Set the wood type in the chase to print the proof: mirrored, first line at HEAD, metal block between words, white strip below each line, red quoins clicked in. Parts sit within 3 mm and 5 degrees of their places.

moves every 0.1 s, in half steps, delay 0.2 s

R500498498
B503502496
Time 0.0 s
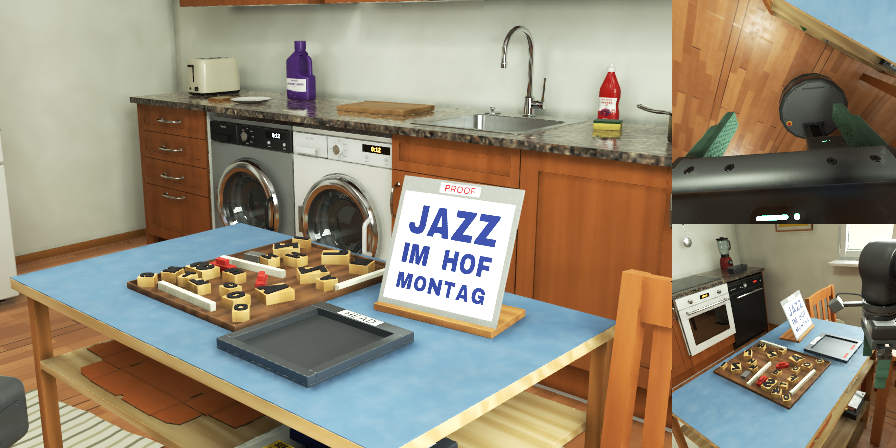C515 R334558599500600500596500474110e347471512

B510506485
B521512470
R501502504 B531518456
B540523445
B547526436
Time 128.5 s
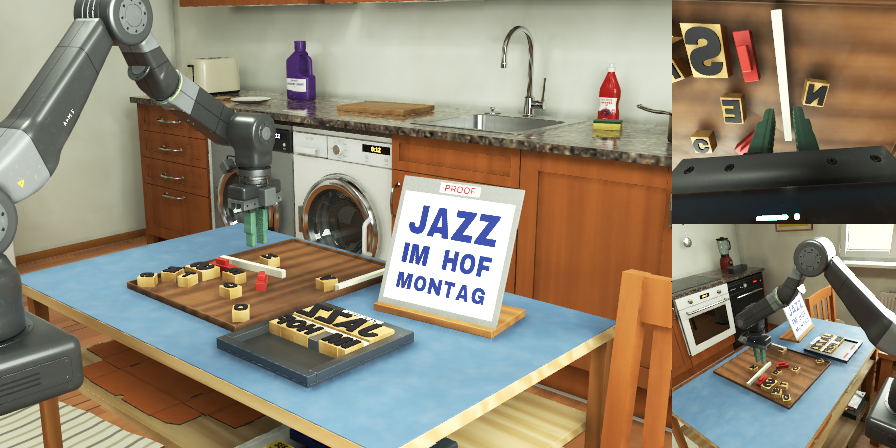C515 R456621663500600500562500578020e404504612

hold
hold
R500516498
R502536499
R502544499
R500538498
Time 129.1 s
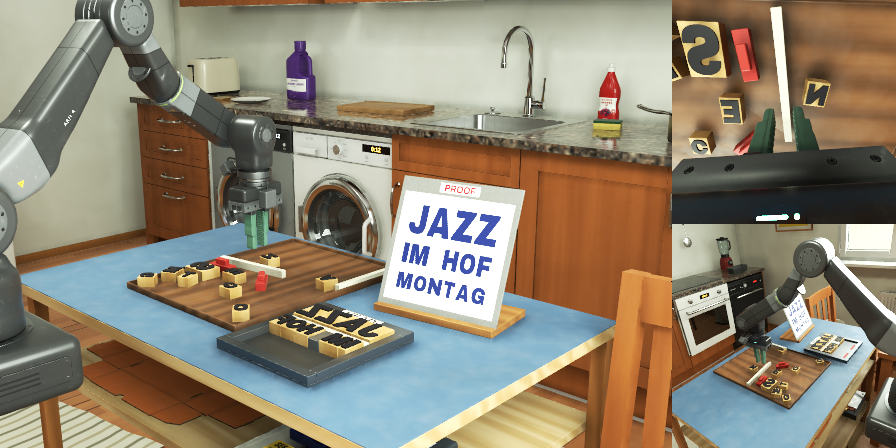C515 R456623662500600500562500578020e404504613

R500532498
R500524498
R499516498
R499508498
hold
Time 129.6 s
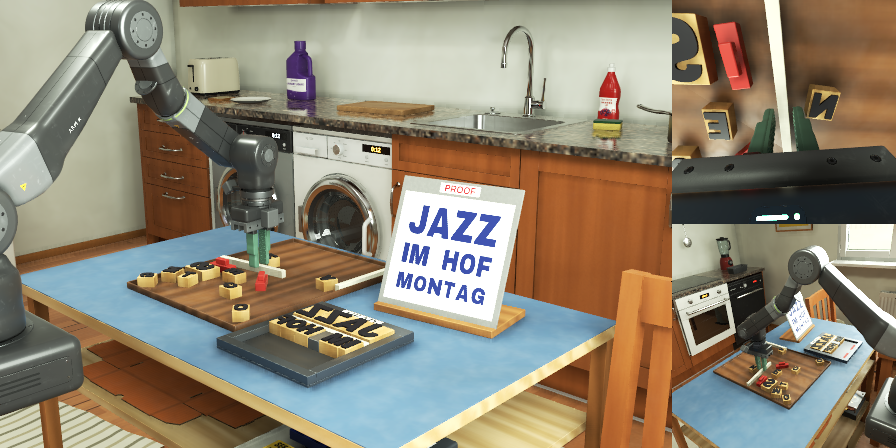C515 R457632662500600500562500578020e407510616

hold
R498498500500498500488
hold
hold
R500498498
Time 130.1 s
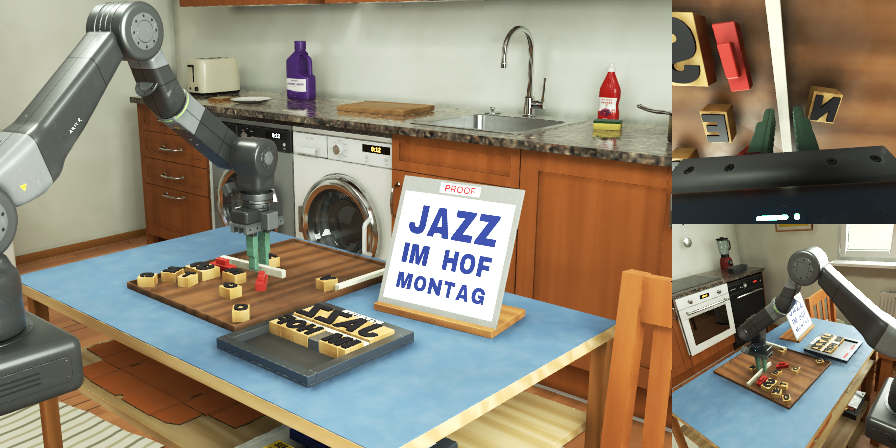C515 R457633663500600500561500579020e407511617

hold
hold
R499498498500500498497
R499492498500500498497
R499484498500500500504
R500470500
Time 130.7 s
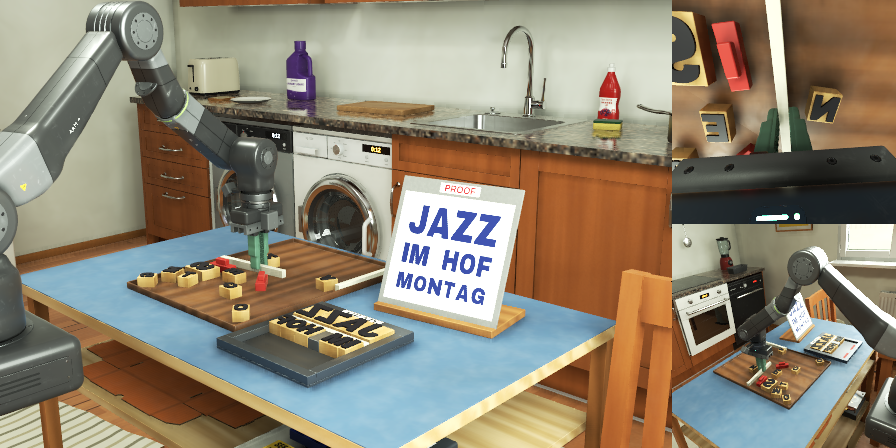C515 R457633662500600500561500579011e407510617

R501460496
R501464486500502500500
R504474474
R511484457500502500500
R517486440500502500500
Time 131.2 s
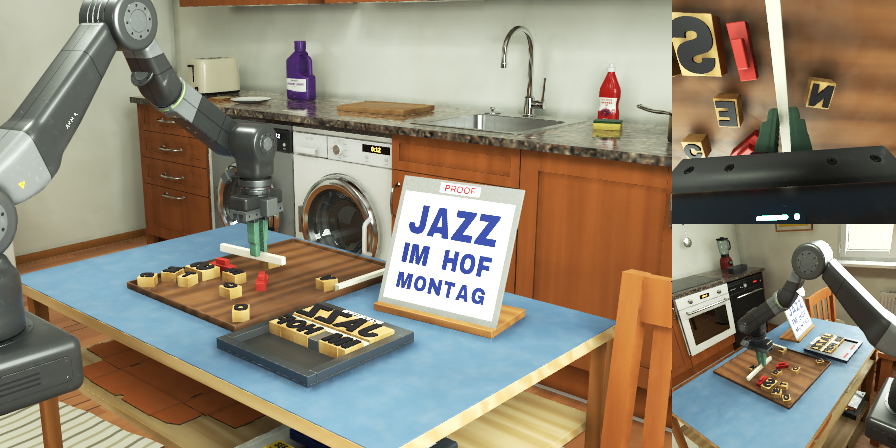C515 R457625661500600500562500578011e405506614

R520488419500502500500
R524488405500502500500
R526488397500504500500
R526490395
R527492393500502502500
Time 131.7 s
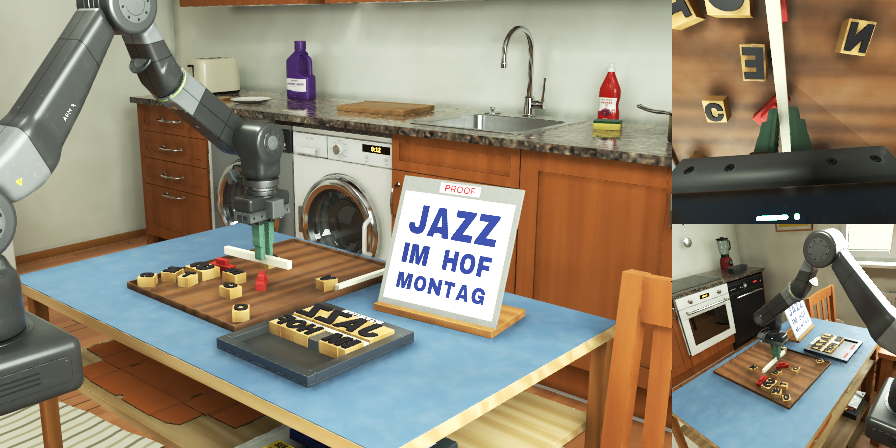C515 R461622644500600500563500577011e408499604

R527494391500502502500
R529494392500504500500
R527496393502504500500
R527498393
R527500393500502502500
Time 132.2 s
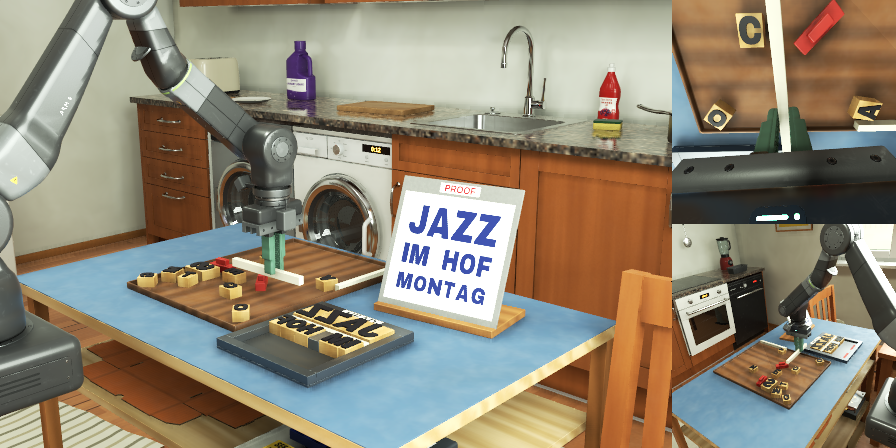C515 R470621613499600501566500575011e413493589

R527502393500504502500
R527502393
R527504393502502500500
R526506395501504502500
R525508399501504502500
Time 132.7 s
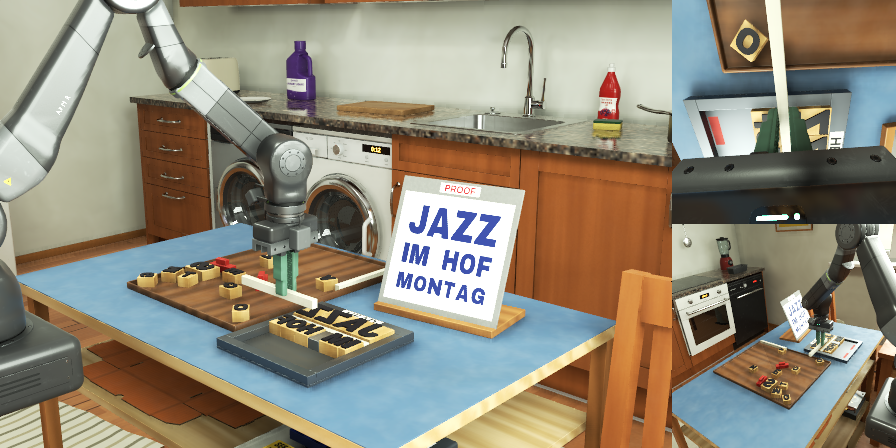C515 R477621584497600503568500574011e419491575

R524508405
R519506416502502500500
R515504432501502502500
R510502453500502502500
R505500470
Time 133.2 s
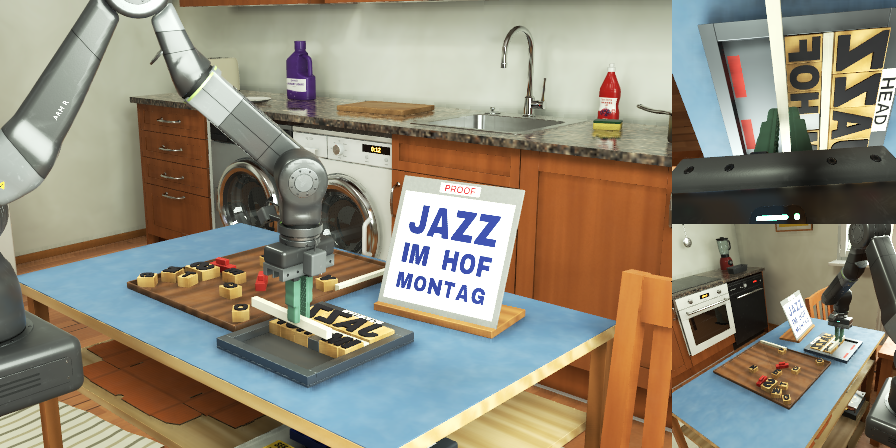C515 R483624559496600505570499572011e427492561

R501498488
R499498496
hold
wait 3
R495498503
hold
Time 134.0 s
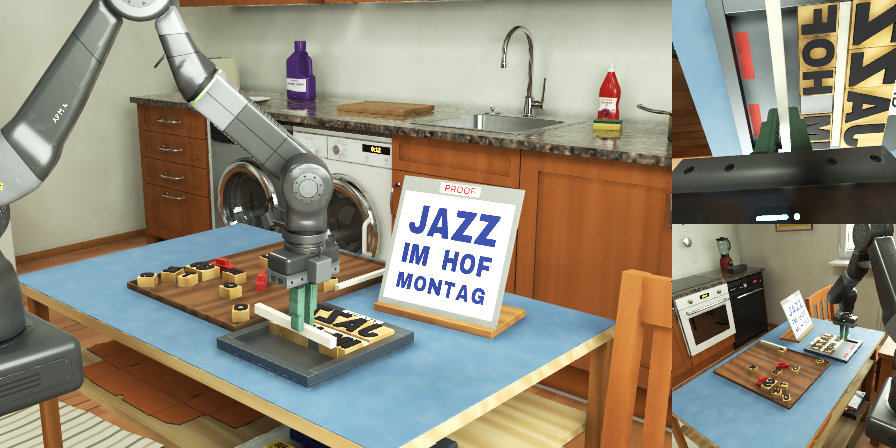C515 R484624554495600505570500571011e429494557

hold
hold
R498510501
R498522501
R498524500
R499518498
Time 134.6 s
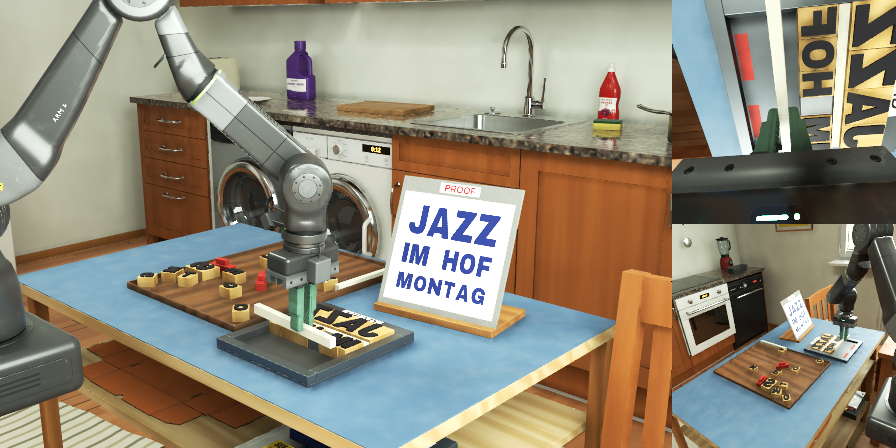C515 R484625554495600505570500571011e429494557

R500510498
R501506496
R501506496
R499506498499500498500
R498506500497500495500
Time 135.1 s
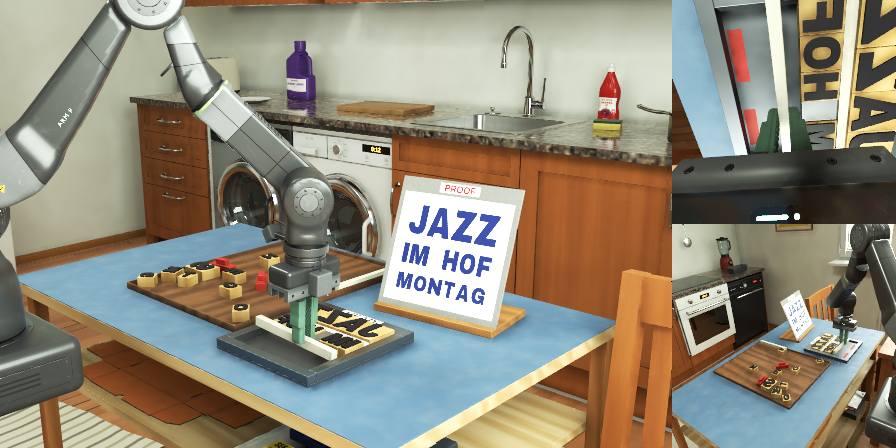C515 R485629554495600505570500571011e432497558

R498508500495500495500
R498508501495500495500
R498506501495500495500
R496504501
R496502501499500498500
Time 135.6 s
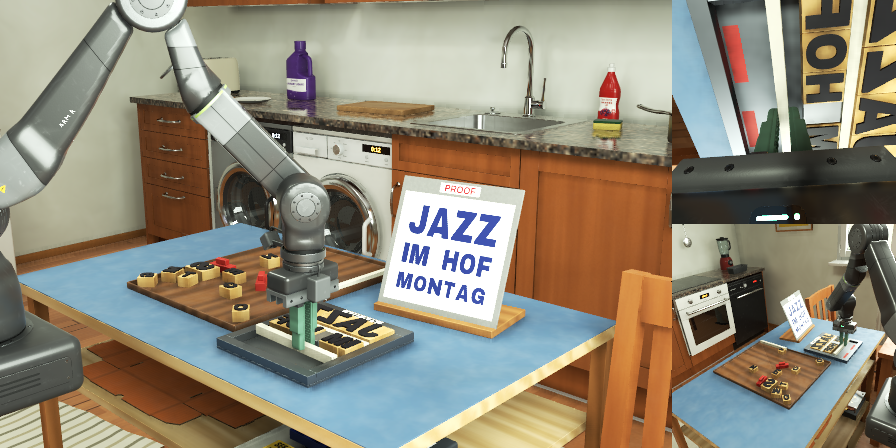C515 R485632553498600502570500571011e433497559

hold
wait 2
R498500500500500500510
R498498500500500500505
hold
hold
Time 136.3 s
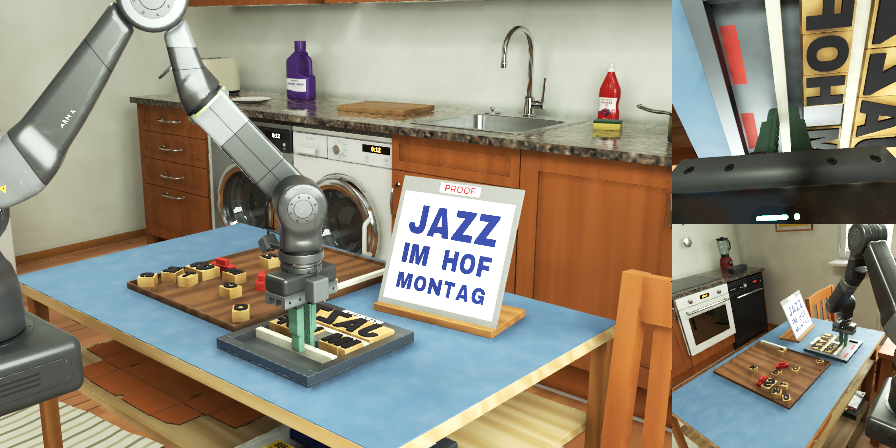C515 R485633554500600500570500571011e433497560

hold
hold
R498494501
R498486501
R492480500
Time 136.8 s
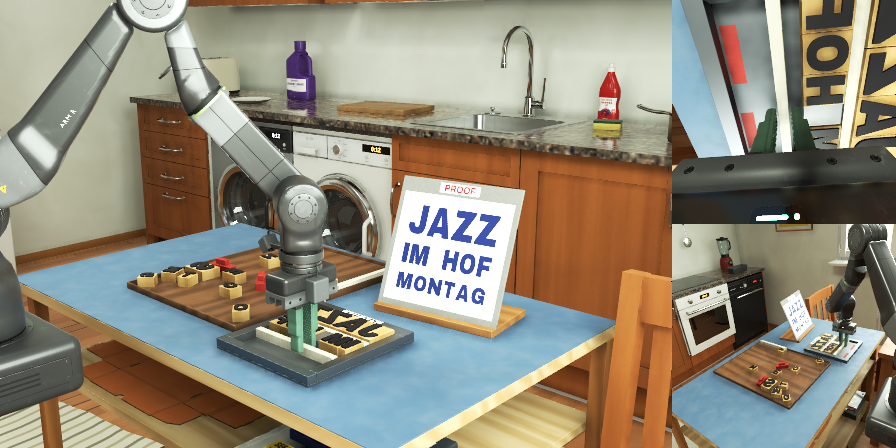C515 R485633554500600500570500571016e433497560

R480482497
R468488494
R461496492
R463504493
R474512496
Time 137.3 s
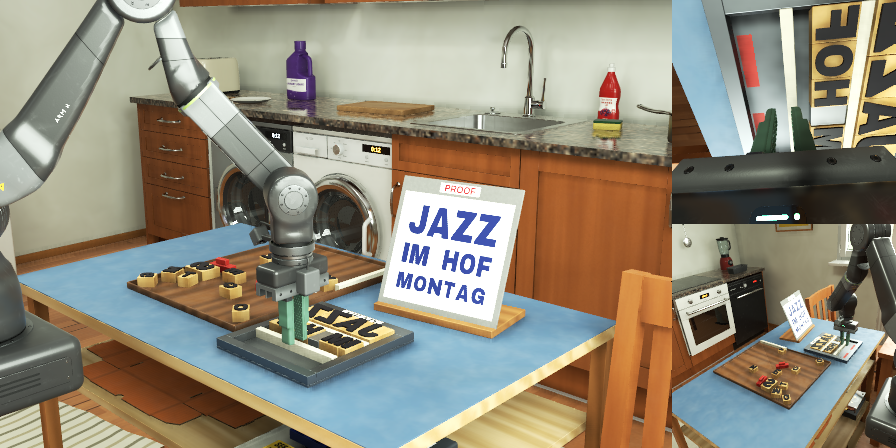C515 R480629553500600500570500571016e429494559

R486514499
R496514501
R502510507
R511504513
R515500516
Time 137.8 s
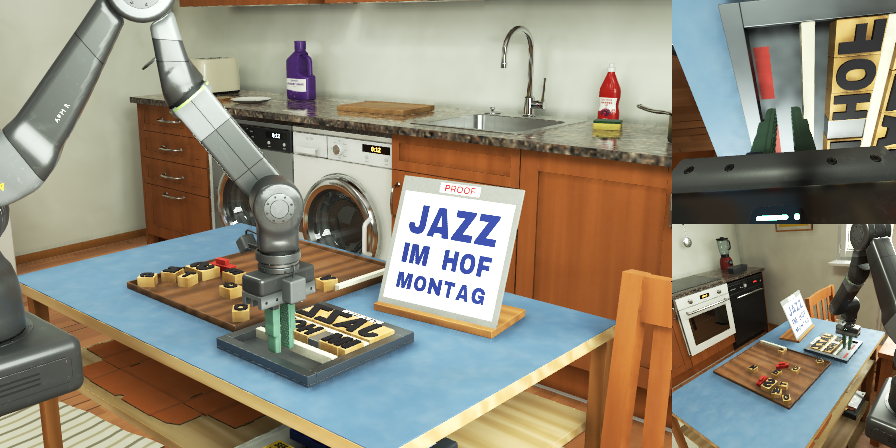C515 R476633552500600500570500571016e429494559

R513498516
R507498512
R504498507
R503498505
hold
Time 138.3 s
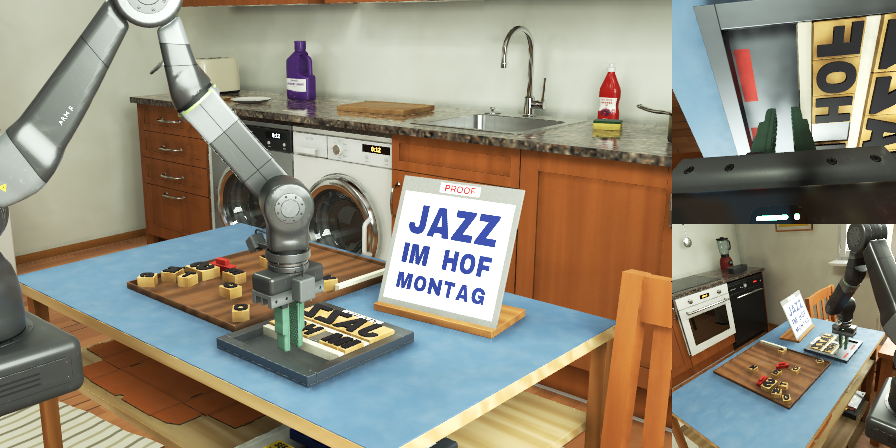C515 R479633556500600500570500571016e430496561

hold
R496492499
R493484496
R493468494
R493456496500502500500
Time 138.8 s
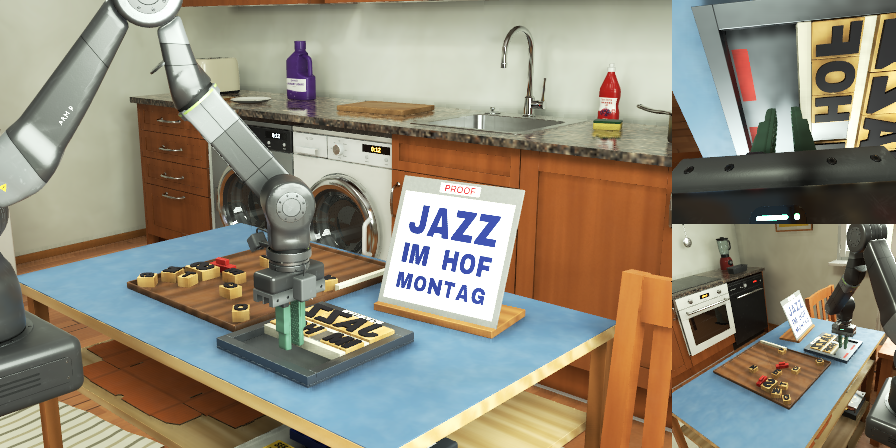C515 R480632556500600500570500571016e430496561

R494454507500508500500
R495460521500514500504
R496470540500522500500
R497478555500530500500
R499484570500534500500
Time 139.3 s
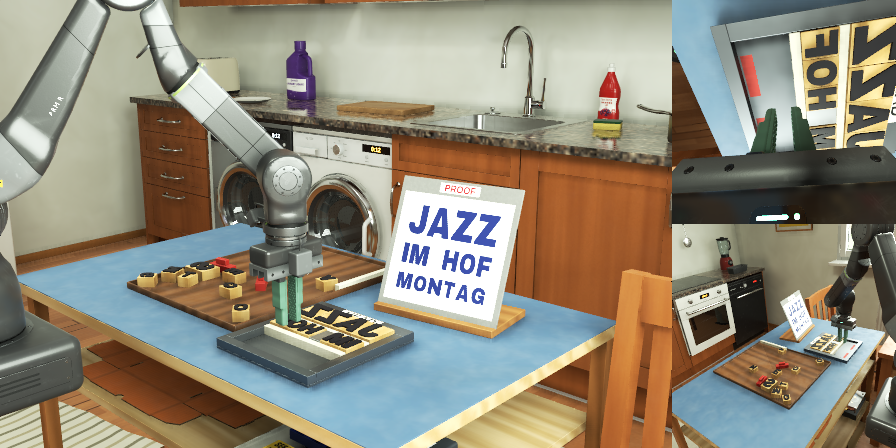C515 R479622558500600500575500566016e423490560

R500486581500534500500
R503488587500536500500
R505490588500536500500
R509492587500536500500
R510492585500536500500
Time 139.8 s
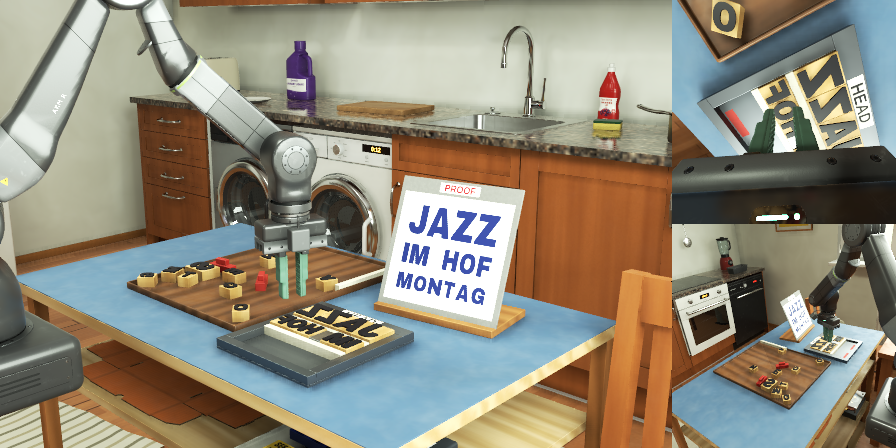C515 R480618579500600500592500539020e420489569

R514494582502536499500
R517494579502536499500
R522496578500536500500
R524498576500536500500
R527500573502536500500
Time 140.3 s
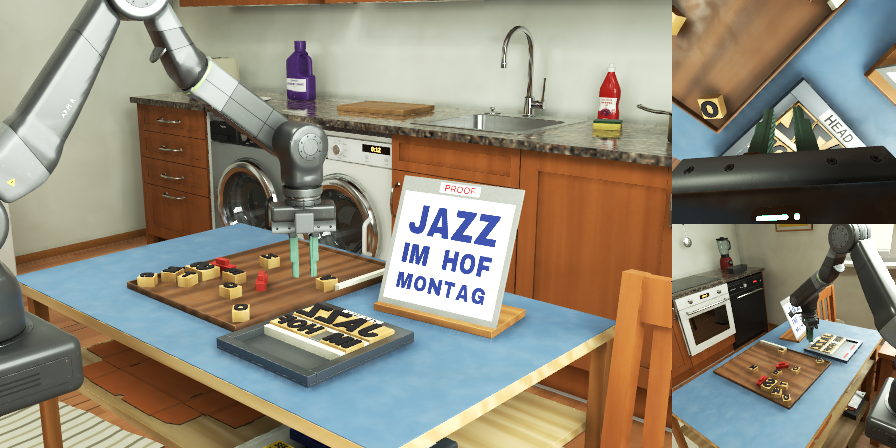C515 R484617601500600500600500506020e420493580

R530500569502536500500
R533502566500536500500
R535504566500536498500
R540506564500536498500
R542506562500536500500
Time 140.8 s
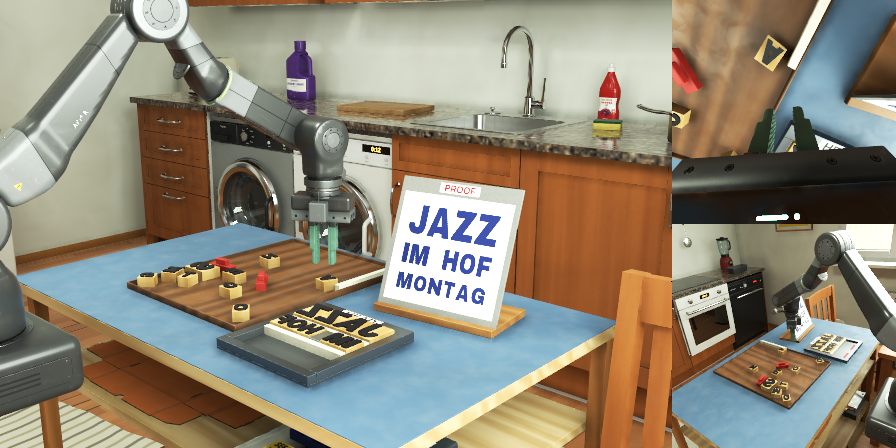C515 R493618620500600500596500473020e424502590

R544506556502536500500
R545506552502536499500
R539506543500534498500
R532504535500532500500
R523502522500524500500
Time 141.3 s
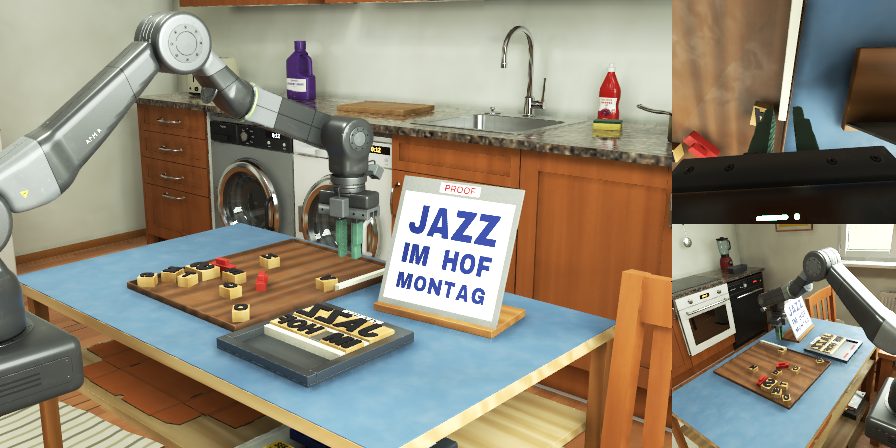C515 R505620635500600500582500443020e431515599

R515500514500516498500
R505500505502508499500
hold
R498498500500500500500
hold
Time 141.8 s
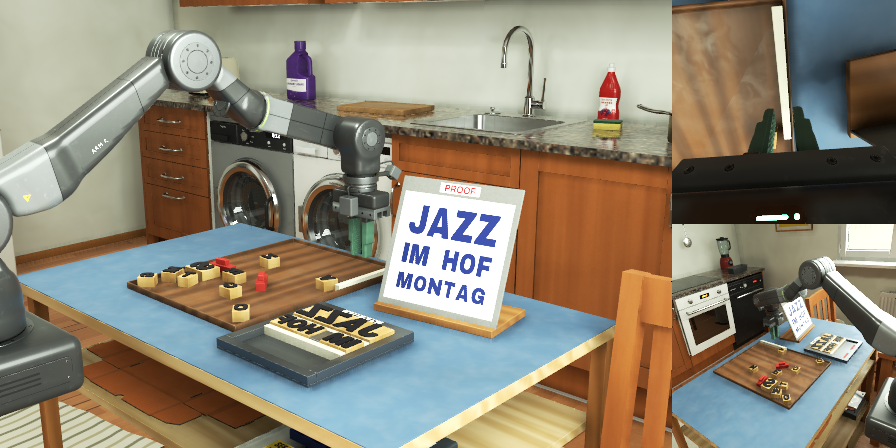C515 R510621640500600500571500430020e434522602

hold
R498518500
R500536500500502500500
R500542500
R500536500
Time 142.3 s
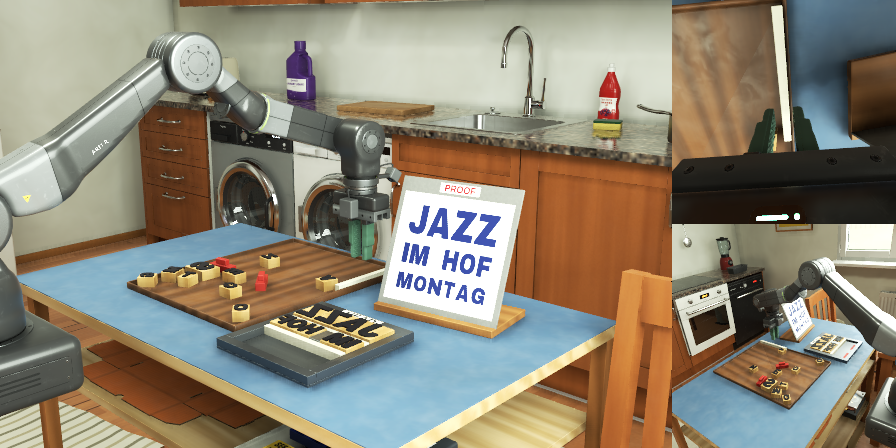C515 R510623640500600500571500430020e434523603

R498530500
R498524500
R498514500
R498508500
hold
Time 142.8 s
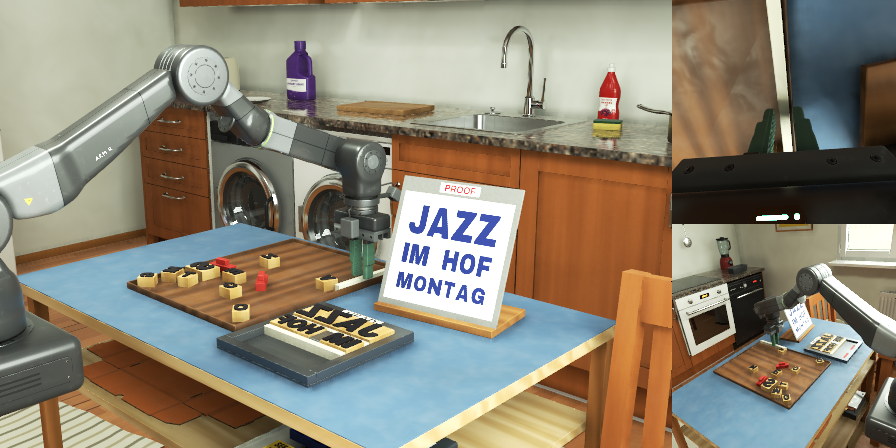C515 R510632640500600500571500429020e437529604

hold
R498498500500500500488
hold
hold
hold
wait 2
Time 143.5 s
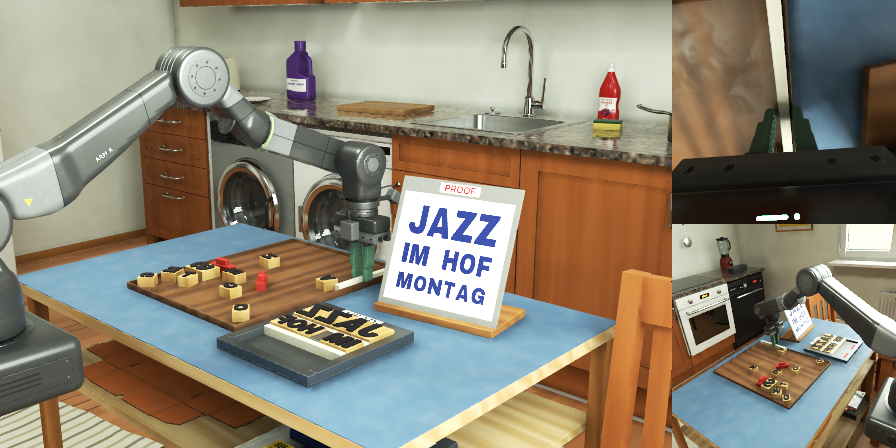C515 R510633640500600500571500429011e437529605

hold
R498492500
R498482500
R498468500
R497458497
R489462495500506500500
R477476492500514500500
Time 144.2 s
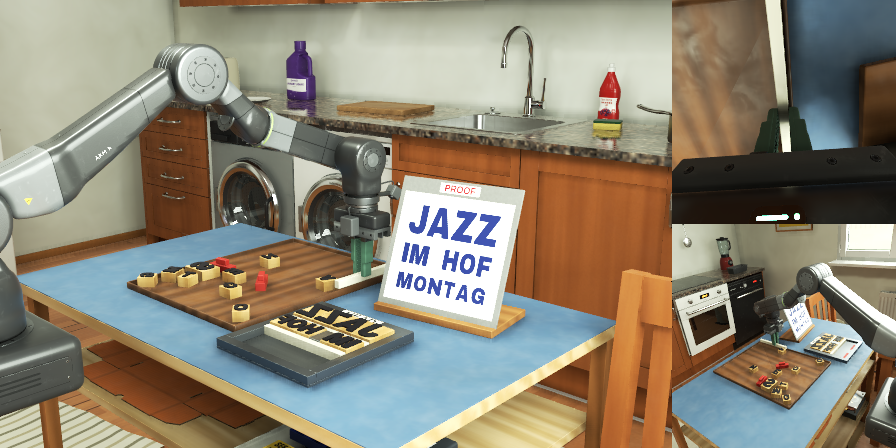C515 R510630640500600500571500429011e436528604

R460484488500522500500
R445486480500530500500
R435486471500534500500
R429488464500536500500
R427490455500536500500
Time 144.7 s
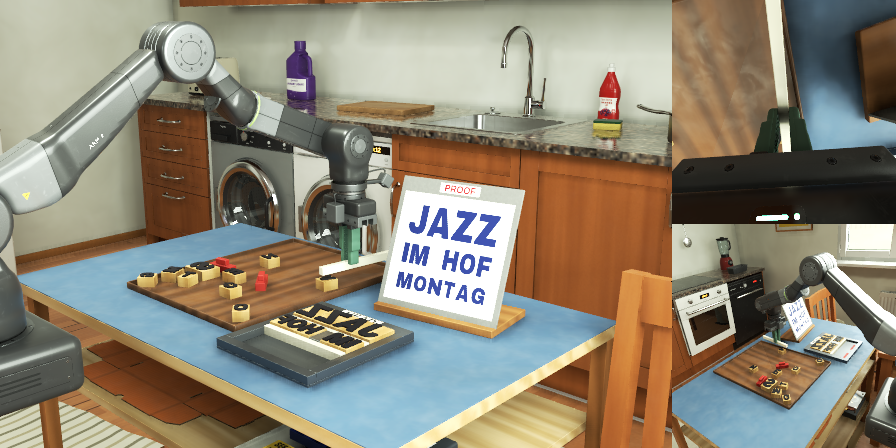C515 R503623638500600500559500419011e431517602

R428490449500536500500
R433490446498536500500
R438492443498536500500
R446494437500534500500
R453496433500534500500
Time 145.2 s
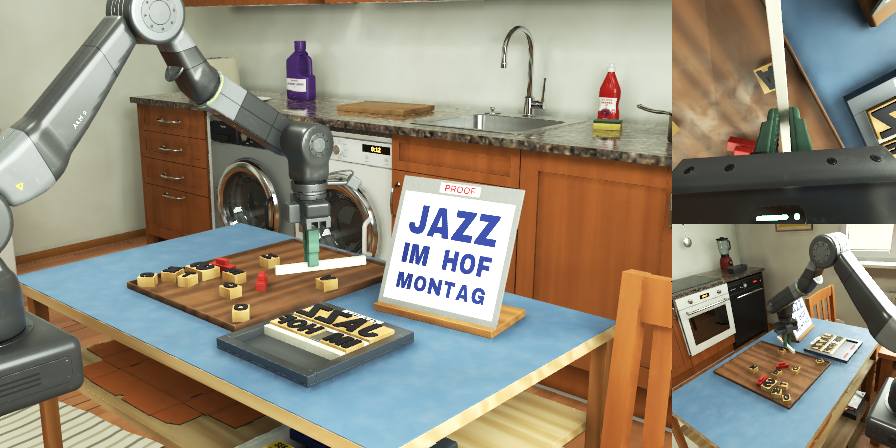C515 R484621626501600500529500404011e420502595

R460496428498536500500
R466498423499536498500
R471500418499536498500
R476502414499536498500
R484502409499536498500
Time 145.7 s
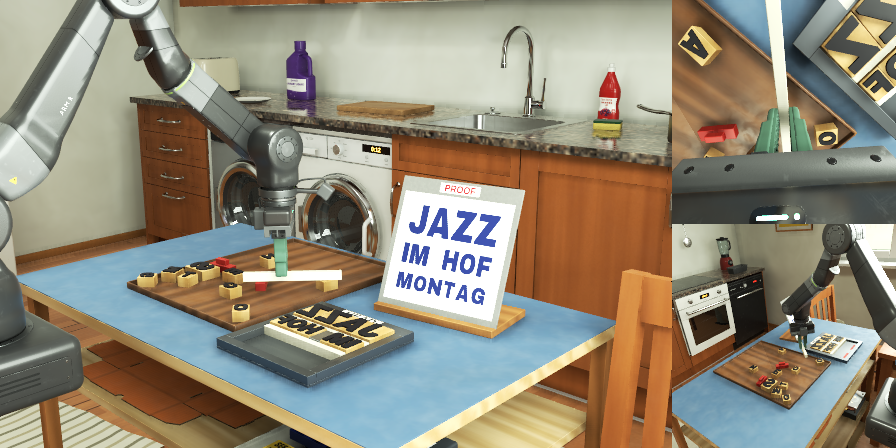C515 R472620608502600499496499400011e414492586

R489504404499536498500
R496504400499536498500
R501506397499536498500
R507506397499536498500
R511506400499536496500
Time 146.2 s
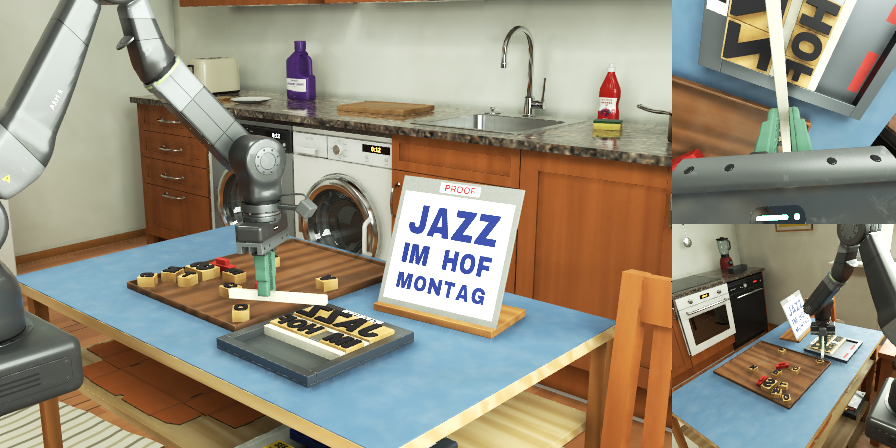C515 R468621583503600497463499407011e414487575

R512506410499534496500
R513504425499530498500
R509502447499524498500
R506502467499518498500
R502500484
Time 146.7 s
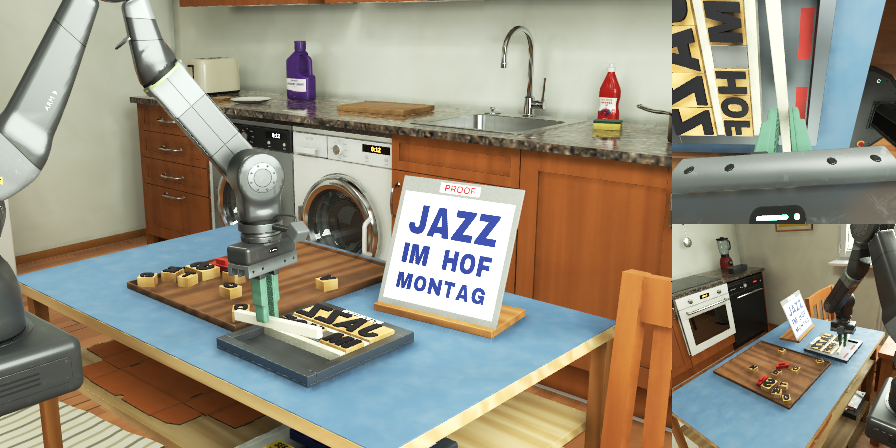C515 R471623559504600496436500423011e418487563

hold
hold
hold
R498510500
R498522500
R498524500
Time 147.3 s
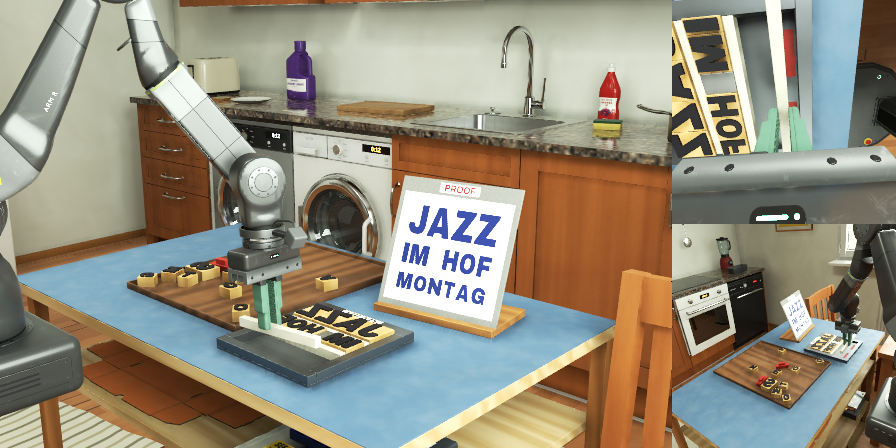C515 R472624554505600495430500429011e419487561

R496518501
R493512502
R493506504
R495504503502500500500
R495506503
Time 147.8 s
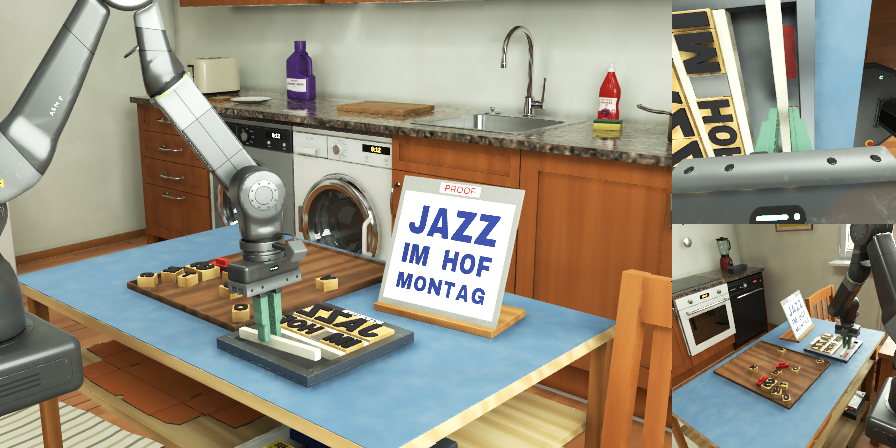C515 R471629554505600495430500429011e423490562

R496510501503500503500
R496510501505500505500
R496508501505500505500
R498506501505500505500
R498506501
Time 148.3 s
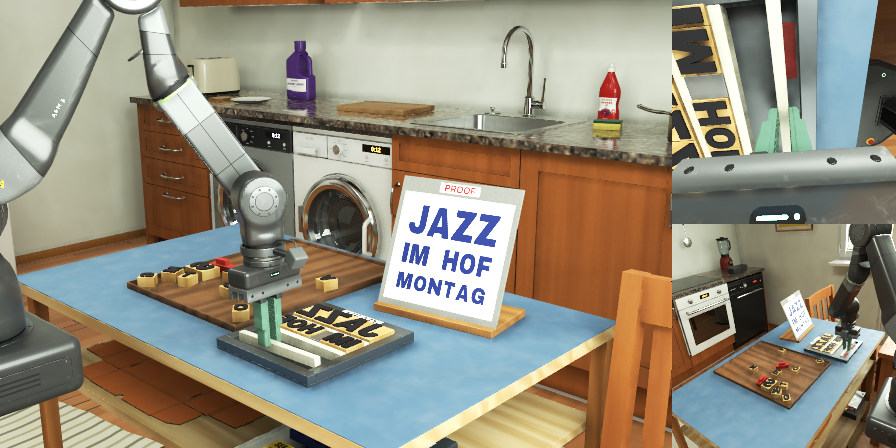C515 R471631554503600498430500429011e425491561

R498504500
R498502500502500500500
hold
hold
R498498501500500500510
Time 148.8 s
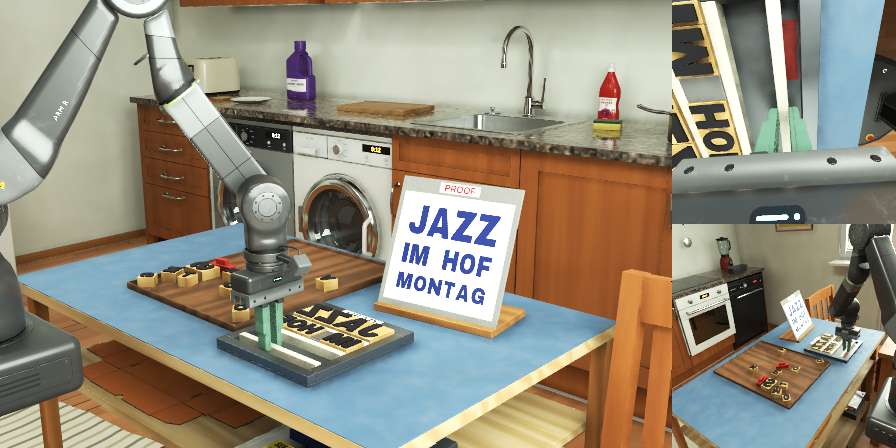C515 R471632554501600500430500429011e427493561

R498498501500500500505
hold
hold
hold
R498498500
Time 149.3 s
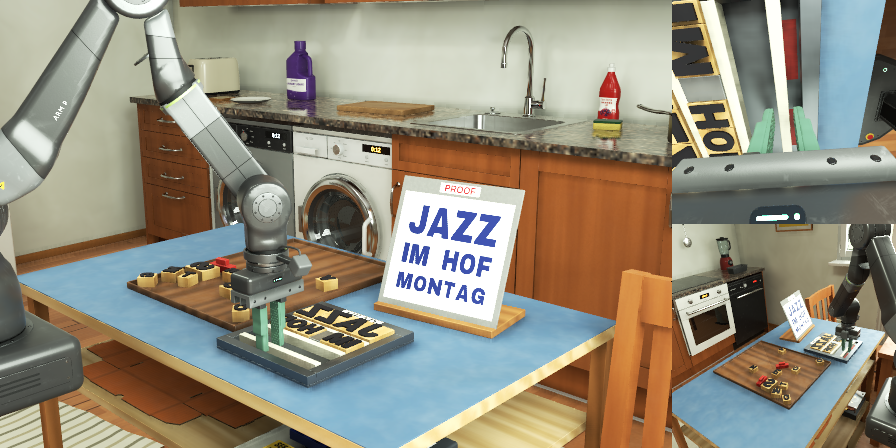C515 R471632554500600500430500429021e427493561

R498496500
R498490500
R496482499
R496468499
R496458501
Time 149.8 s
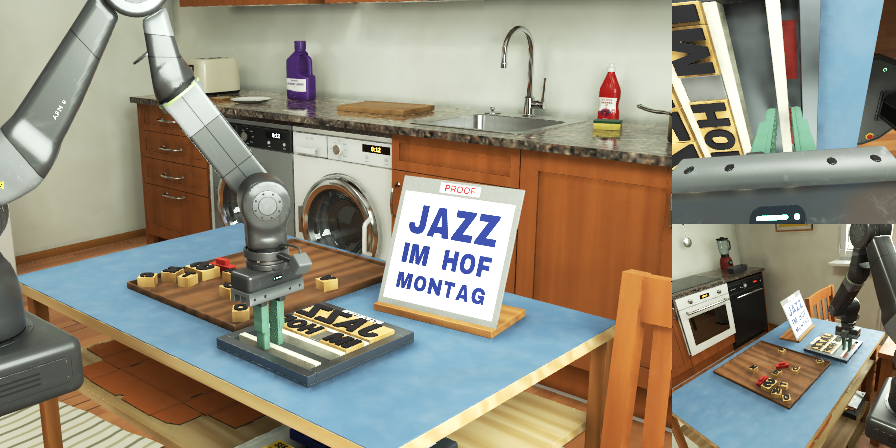C515 R472631554500600500430500429016e426492561

R493468511500492500500
R486484521500480500525
R474494537500468500500
R464494553500458500500
R455492571500454500500
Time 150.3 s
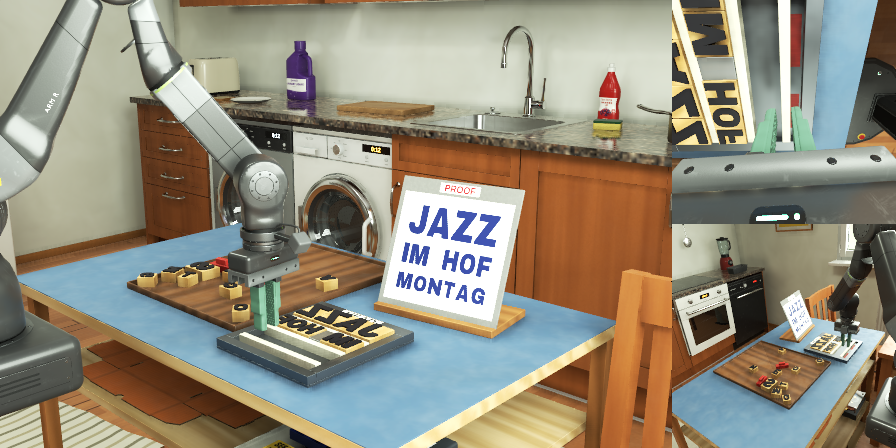C515 R470624557500600500437500422016e420488560

R449490582500452500500
R443490589500450500500
R440490592500450500500
R439492594500450500500
R440494592500450500500
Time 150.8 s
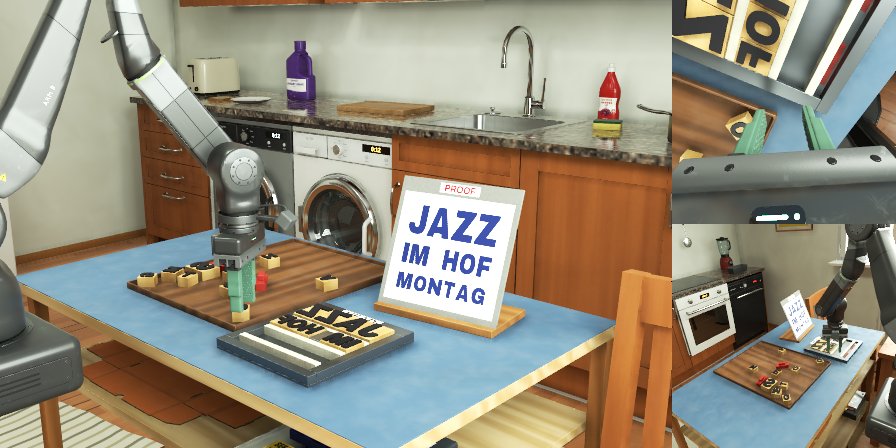C515 R457622578500600500477500403041e411484570

R442496593502450500500
R442496593501450502500
R442498593501450502500
R442502593502450500500
R442504593500450500500
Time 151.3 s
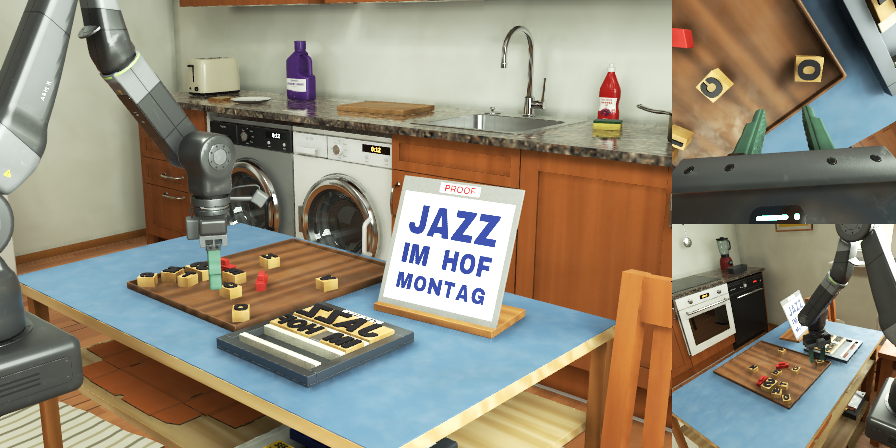C515 R442621603500600500523500403041e400483583

R441504595500450500500
R442504593502450500500
R442506591502450500500
R445508589502450500500
R446508585500450500500
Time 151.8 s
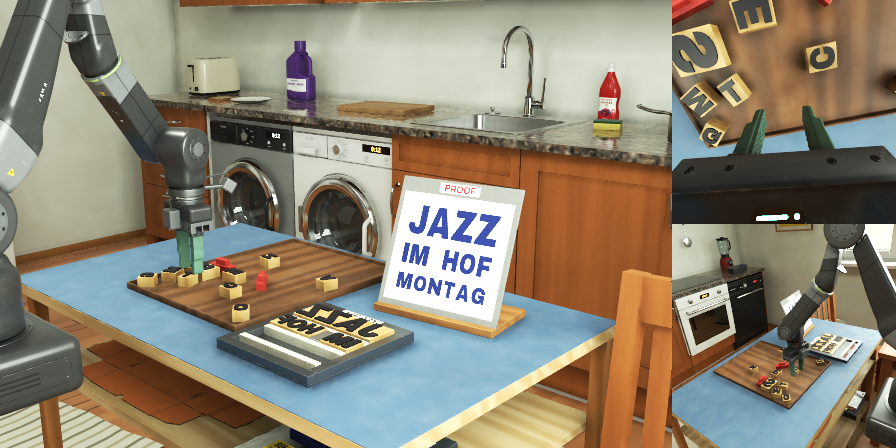C515 R427623629500600500565499424041e390485595

R453506571500452500500
R463504557502456500500
R476502539501464502500
R483502525501476502500
R491502510502488500500
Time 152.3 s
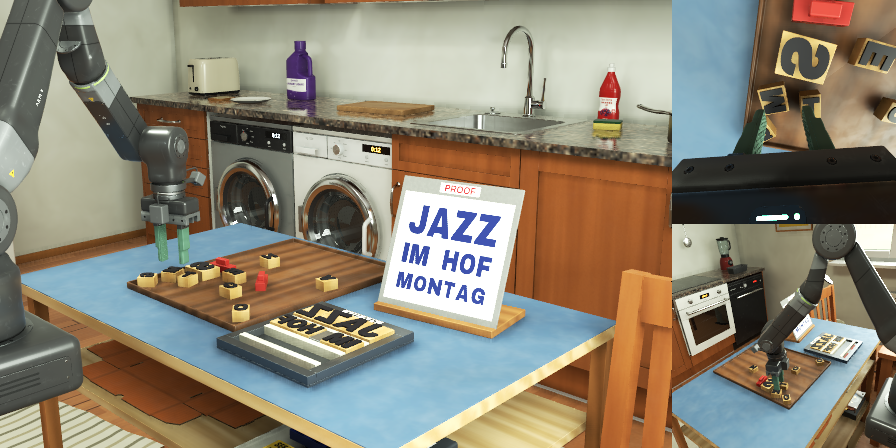C515 R415625649501600500591499458041e382490606

hold
R500498498500500500500
hold
R500498498
hold
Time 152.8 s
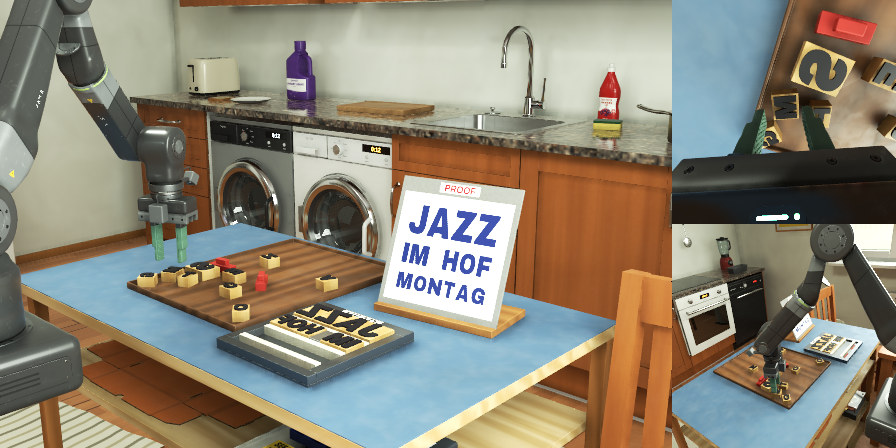C515 R413625651500600500594500466041e381491608

hold
R501498496
R501498494
hold
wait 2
R500510498
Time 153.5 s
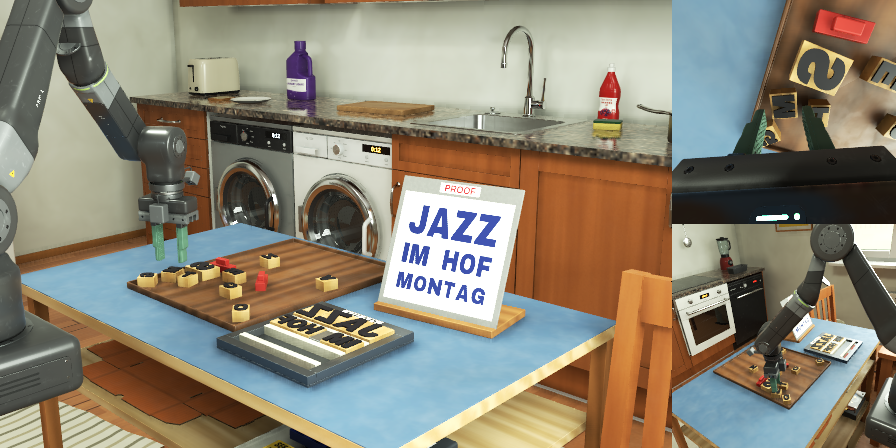C515 R414625651500600500594500466041e382491608

R500520500
R500524500
R499522498
R499516498
R500508498
R500502498
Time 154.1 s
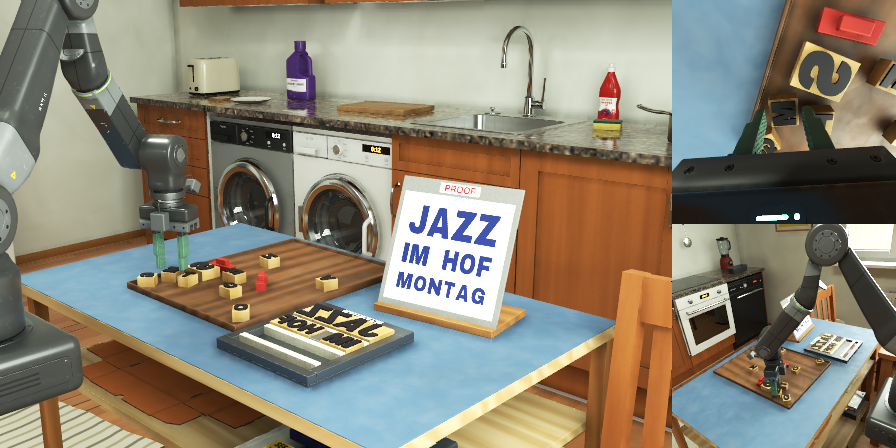C515 R414629651500600500594500466041e383494611

hold
R499498498500500500487
hold
hold
R500500498
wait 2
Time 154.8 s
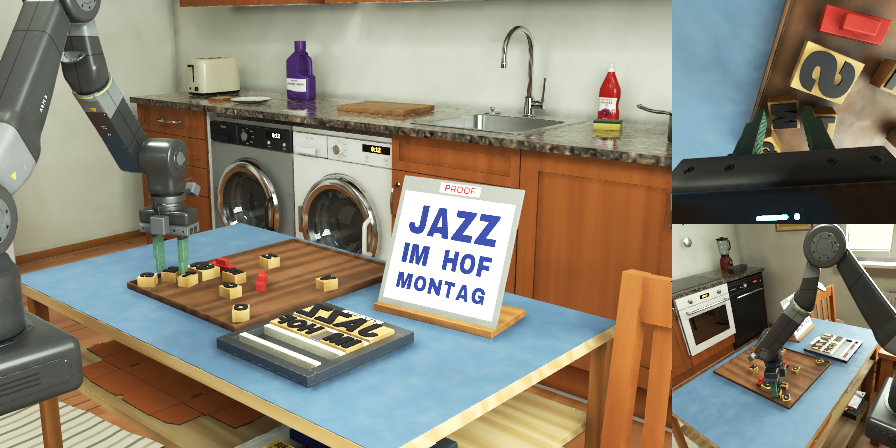C515 R414631651500600500594500466041e383494612

R500498498
R500492498
R500484498
R499474498
R499466496500502500500
R505468489500508500500
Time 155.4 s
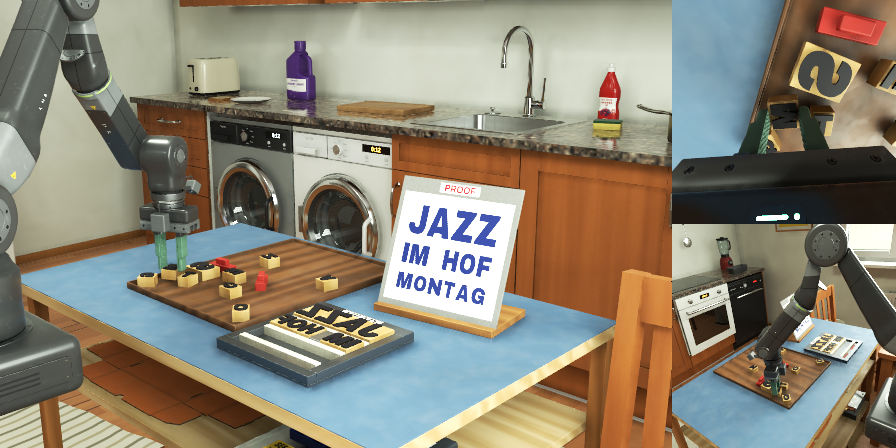C515 R414629651500600500594500466033e383493611

R513476481500516500500
R525482467500524500500
R533486452500532500500
R544488439500536500500
R550490430500538500500
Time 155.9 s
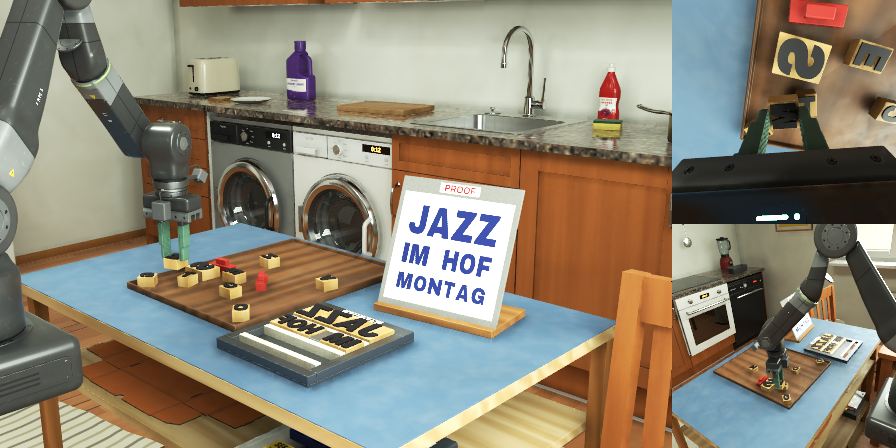C515 R417623647500600500590500456033e383489605

R556490423500538498500
R557490420500540498500
R558492418500540500500
R557492420500538500500
R559494420498538500500
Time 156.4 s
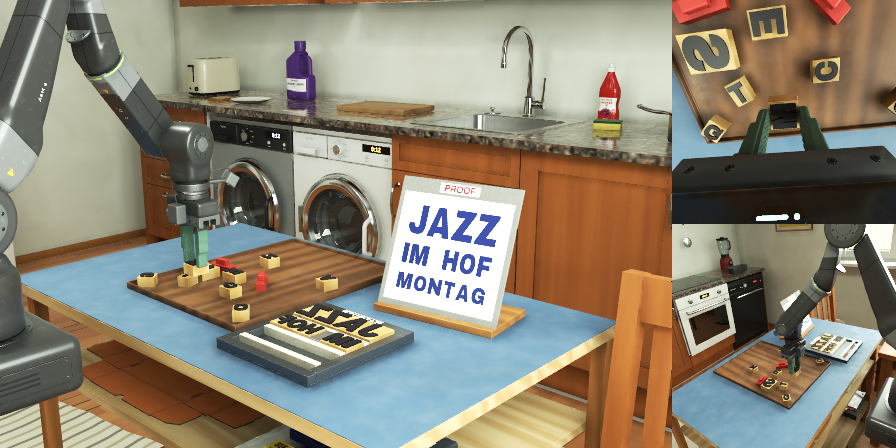C515 R432620626500600500566500425033e390485595

R559496420498540500500
R557496420500540500500
R557496420500538498500
R557496420499538498500
R557498420498538500500
